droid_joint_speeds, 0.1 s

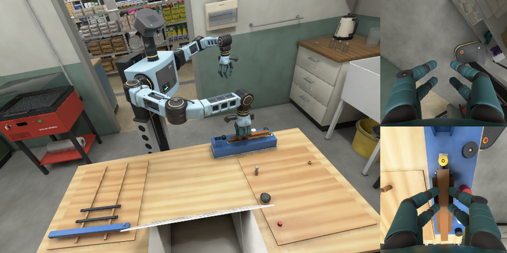R joints 82 21 -87 65 -97 87 104, 572 -112 107, 0 0 -100, -50 86 0, 14, tips 19 -15 130, 19 15 131, -19 15 131, -19 -15 131. L joints 94 87 -80 125 -82 101 -65, 364 341 233, 0 0 -100, -26 -97 0, 24, tips 18 20 131, 19 -20 131, -19 -19 131, -19 20 131. Torso joints 716. Base. Camera 721 -883 770, -40 70 -60, 90 40 -14

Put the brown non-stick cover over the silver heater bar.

[-0.04, 0.00, -0.02, -0.01, -0.02, -0.04, 0.04, 1.00, 0.000, 0.000, 0.000, 0.000, 0.000, 0.000, 0.000, 0.000, 0.000, 0.000, 0.000, 0.000, 0.00, 0.00, 0.00, 0.00, 0.00, 0.00, 0.00, 0.79, 0.000, 0.000, 0.000, 0.000, 0.000, 0.000, 0.000, 0.000, 0.000, 0.000, 0.000, 0.000, 0.000, 0.000, 0.000, 0.00]
